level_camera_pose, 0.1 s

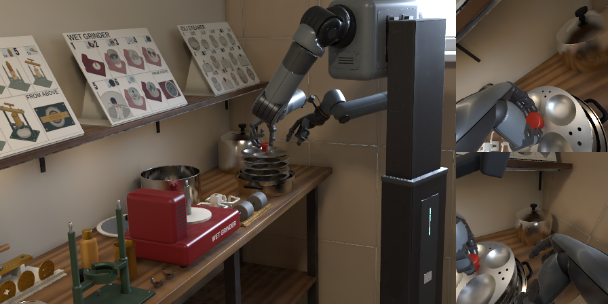R 241 495 2322, -52 82 -23, -32 7 95, 41, tips 18 3 123, 27 87 125, 6 35 76, -13 40 67. L 120 487 2263, 12 99 -5, 93 -13 -33, 29, tips 17 -25 123, 26 -71 124, 6 -70 124, -13 -40 64. Base. Camera 1473, -1 22 97, 100 4 0
R560624830448582477468507595041t500500500i500500500m500500500r500500500 L530622816512599495593487467029t500500500i500500500m500500500r500500500 B500500500

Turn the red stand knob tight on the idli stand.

Ri499500500 L530622816511599492587486452014t501492498i500505499m500505498r500500497
